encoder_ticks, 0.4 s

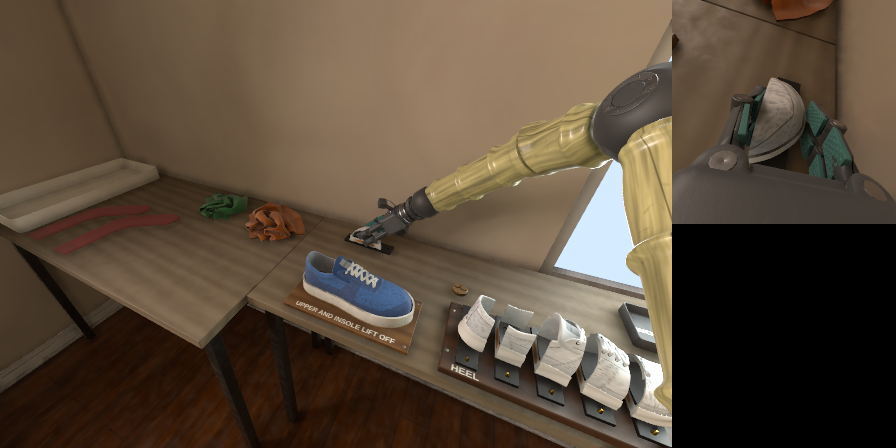R joints 123 13 22 85 37 -29 79, 915 -14 26, 26 66 -70, 93 -37 -1, 53. Torso joints 516. Camera 139 9 564, 83 9 -55, 11 -99 0
3447,2196,2301,3014,2469,1721,2949,53,516

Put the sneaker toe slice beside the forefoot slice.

3474,2193,2295,3026,2469,1713,2962,43,516
